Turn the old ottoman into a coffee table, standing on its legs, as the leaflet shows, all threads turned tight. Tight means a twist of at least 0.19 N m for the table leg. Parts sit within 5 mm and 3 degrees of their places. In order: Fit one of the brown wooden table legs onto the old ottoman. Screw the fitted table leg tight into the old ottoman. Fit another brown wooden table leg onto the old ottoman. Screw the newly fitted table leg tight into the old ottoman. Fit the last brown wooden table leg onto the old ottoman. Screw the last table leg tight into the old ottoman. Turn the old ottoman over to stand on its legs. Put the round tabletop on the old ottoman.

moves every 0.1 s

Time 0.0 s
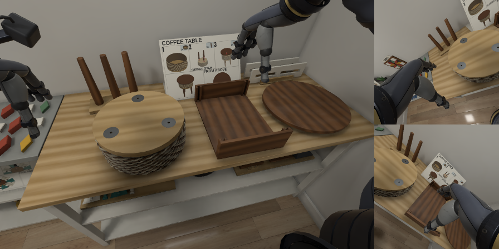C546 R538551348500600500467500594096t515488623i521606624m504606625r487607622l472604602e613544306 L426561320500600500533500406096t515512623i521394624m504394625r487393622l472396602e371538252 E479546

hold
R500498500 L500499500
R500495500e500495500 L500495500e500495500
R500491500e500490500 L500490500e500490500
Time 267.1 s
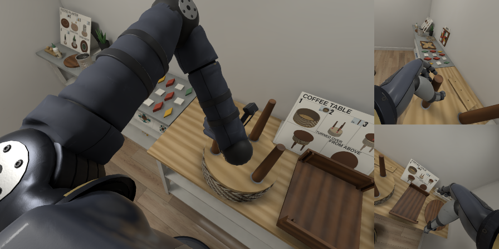C552 R619549261500600500562500578096t515488623i521606624m504606625r487607622l472604602e624541175 L534622352546562563581500441033t515486624i515421625m506456574r490460566l479461559e495537342 E537552

L502499499500484500500t500497500i500505500
L503499499500477500500t500497500
L504499499500472500500i500503500
L504499500500468500500t501487498i501513498m500500498r500500498l500500498
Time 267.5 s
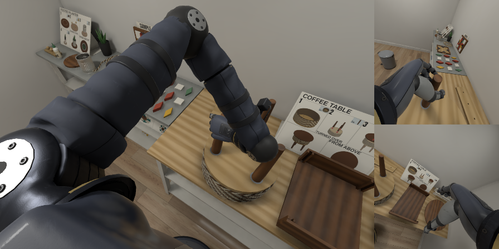C552 R619549261500600500562500578096t515488623i521606624m504606625r487607622l472604602e623541175 L534622352521562575596500473027t515483624i515425625m506456574r490460566l479461560e500543341 E537552

L503499500500466500500t500497500i500503500m500501500r500499500l501500500
L502499501500466500500t500501501i500497501r500500501
L501499501500467500500m500500501r500500501l500500501
L501500501501470500500e515510490
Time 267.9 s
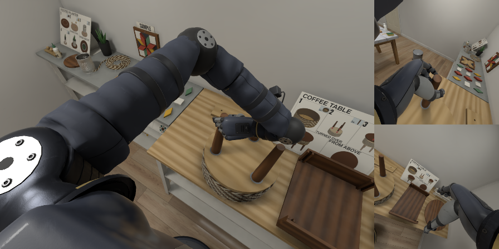C552 R619549261500600500562500578096t515488623i521606624m504606625r487607622l472604602e623541175 L533621352481563576597501523025t515482625i516425626m506457574r490460566l479461560e505551338 E537552

L501500501501474500500t500501500e515502489
L502499501500479499500e514500490
L501500500500484500500e510500492
L500500500500488500500e508501495
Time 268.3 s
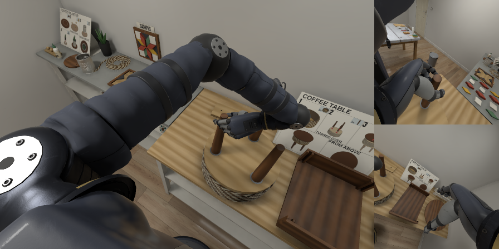C552 R619549261500600500562500578096t515488623i521606624m504606625r487607622l472604602e623541175 L533622352461562568587501549026t515482625i516425626m506457574r490460566l478461560e511552334 E537552

L500500500500493500500
L499500501
hold
hold
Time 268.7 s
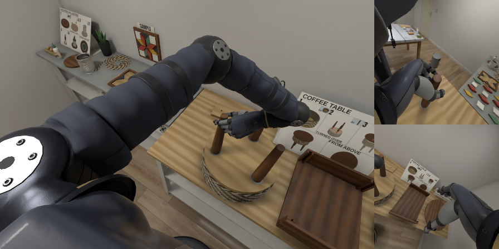C552 R619549261500600500562500578096t515488623i521606624m504606625r487607622l472604602e623541175 L533622352457562566584501554026t515482625i516425626m506457574r490460566l478461560e512553333 E537552

hold
hold
L500500500500501499500t500494500i500506500
hold
L499499501i500506500
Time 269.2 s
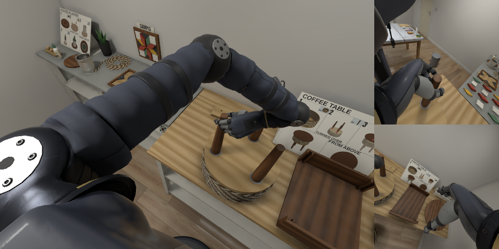C552 R619549261500600500562500578096t515488623i521606624m504606625r487607622l472604602e623541175 L533622352458562566585500553020t515478625i516429626m506457574r490460566l478461560e511552333 E537552

L499499501500501500500t500495500i500506500
Lt500496500i500506500
L499500500t500495500i500506500
L499500501500501500500t500495500i500507500
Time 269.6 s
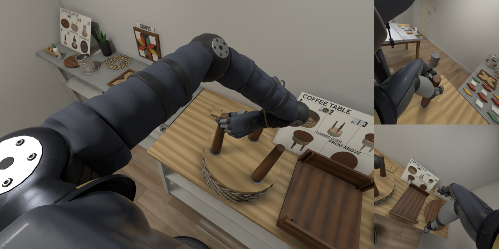C552 R619549261500600500562500578096t515488623i521606624m504606625r487607622l472604602e623541175 L533622352459562567585500553011t515472625i516436626m506457574r490460566l478461560e511552333 E537552

Lt500495500i500507500
L499500501500502500500t500495500i500503500
L499500502500502500500t500495500i500501499
L499500502500503500500t500494498i501510497
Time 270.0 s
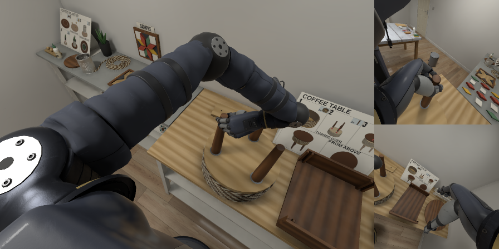C552 R619549261500600500562500578096t515488623i521606624m504606625r487607622l472604602e623541175 L533622353461562568587500550005t516468625i515438626m506456573r490460566l478461560e511552334 E537552

L499500502500505500500t501482493i504524491m500500498r500500498l501499498
L498500503500509500500t503471487i507534484m500500497r500500497
L498499503500512500500t503468484i507536481m500500497r500500497l501500497e498489501
L500499502500515500500i506532482m500500497r500500497l500500497
